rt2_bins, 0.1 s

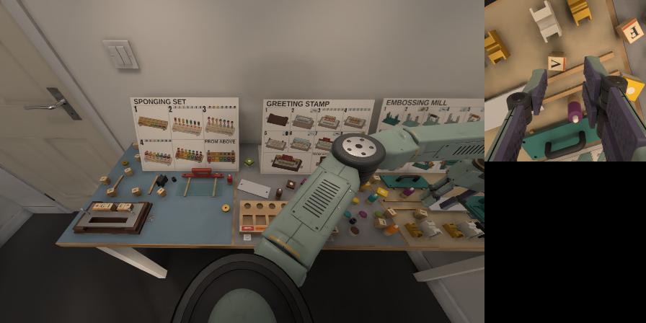R 493 -596 101, -1 1 -100, 42 91 1, 35. Base. Head 0 46. Camera 236 0 539, 70 0 -72, 0 -100 0

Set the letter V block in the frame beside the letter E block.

0 128 126 120 128 128 128 180 128 128 128 128 128
